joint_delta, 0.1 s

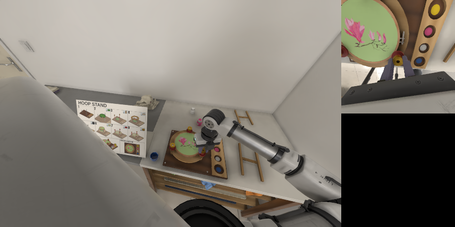R joints 49 88 -89 133 90 -93 39, 576 101 108, -1 -2 -100, 71 -71 1, 24. Torso joints 647. Base. Camera 235 50 644, 58 45 -68, 61 -79 0

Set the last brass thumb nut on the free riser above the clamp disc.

R499494494500485504790476 T505 B500500500
